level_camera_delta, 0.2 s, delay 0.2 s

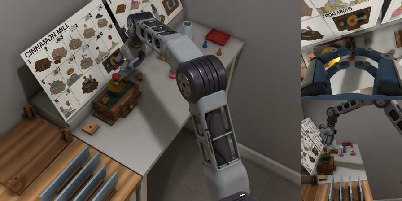R -80 1031 1087, -21 95 22, 74 1 67, 13, tips 18 -14 130, 18 14 130, -18 14 130, -18 -14 131. Camera 1194, 0 75 66, 100 -1 0

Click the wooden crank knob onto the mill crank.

R464508559490511494524t500488501i500512500m500511500r500488500
